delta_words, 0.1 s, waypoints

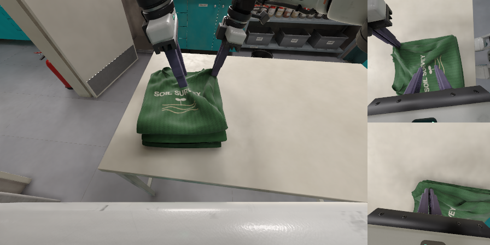R 126 323 480, -18 98 0, 0 0 -100, 4. L -4 252 345, 27 96 3, 0 3 -100, 40. Base. Head 0 55. Camera 1224, 0 82 57, 100 0 0

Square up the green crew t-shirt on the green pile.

R left 1 tipnear 1 open 2 L right 47 down 7 near 51 tipleft 1 open 7 B500500500 E500497
